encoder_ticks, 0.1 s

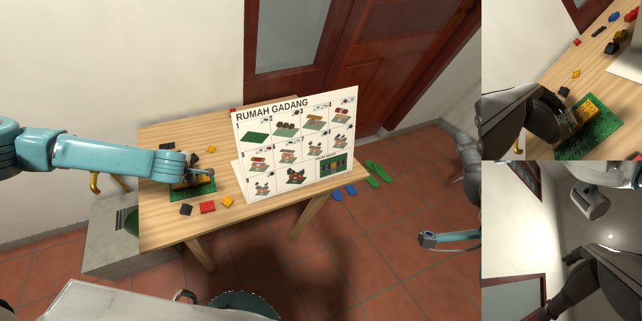R joints -11 15 23 140 -30 39 30, 377 -242 430, 90 21 38, -43 54 72, 96, tips 15 -12 123, 21 106 124, 4 106 125. L joints 83 48 -110 117 28 -78 111, 474 238 57, 0 0 -100, -91 -41 0, 26, tips 15 -26 124, 21 -67 125, 4 -67 125. Torso joints 279. Base. Head 10 52. Camera 154 13 586, 61 10 -78, 17 -99 0
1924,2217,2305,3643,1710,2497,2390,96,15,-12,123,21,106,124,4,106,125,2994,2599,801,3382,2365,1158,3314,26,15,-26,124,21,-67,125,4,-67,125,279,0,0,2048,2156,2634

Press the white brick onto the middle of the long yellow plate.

1924,2217,2305,3643,1710,2497,2390,96,15,-12,123,21,106,124,4,106,125,2994,2600,801,3381,2363,1161,3312,11,18,-53,115,20,-47,119,4,-57,121,279,0,0,2048,2156,2634
